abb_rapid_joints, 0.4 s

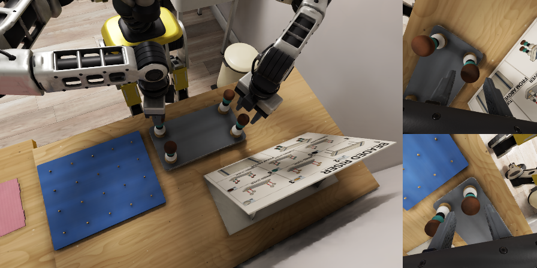R joints 99 34 -96 115 -83 86 -167, 372 -92 153, 0 0 -100, -93 38 0, 48. L joints 90 36 -87 95 -89 94 167, 468 144 153, 0 0 -100, 95 31 0, 48. Torso joints 435. Base. Camera 682 -173 740, -32 26 -91, 42 90 11
T_ROB_R: MoveAbsJ [99.3,34.1,-95.9,115.0,-83.1,86.1,-167.4], vmax, fine, tool0;
T_ROB_R: g_MoveTo 47.6;
T_ROB_L: MoveAbsJ [90.4,35.8,-86.5,94.8,-89.3,93.7,167.2], vmax, fine, tool0;
T_ROB_L: g_MoveTo 47.7;
Set_torso [434.7];
Set_base [0.0,0.0,0.0];

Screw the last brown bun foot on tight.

T_ROB_R: MoveAbsJ [98.7,34.1,-96.3,115.1,-83.8,85.6,-167.3], vmax, fine, tool0;
T_ROB_L: MoveAbsJ [90.0,35.7,-86.7,94.7,-89.7,93.2,167.1], vmax, fine, tool0;
